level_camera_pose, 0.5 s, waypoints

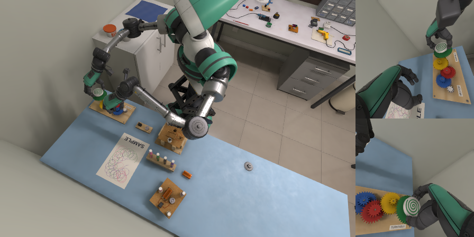R -408 784 593, 0 100 1, -75 1 -66, 48, tips 15 16 124, 24 79 125, 7 79 125, -10 43 56, -22 42 51. L -265 733 451, 1 100 0, 99 -1 14, 33, tips 15 -23 124, 24 -71 125, 6 -71 125, -10 -40 66, -21 -39 59. Base. Camera 1721, 6 87 48, 100 -7 0
R398696398500600501425501434048t500500500i500500500m500500500r500500500l500500500 L434683363501600500599499514033t500500500i500500500m500500500r500500500l500500500 B500500500

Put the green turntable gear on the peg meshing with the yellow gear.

R398699398500600501425501434034t502522496i499489498m500488497r500499500l501500500 Ll500500499
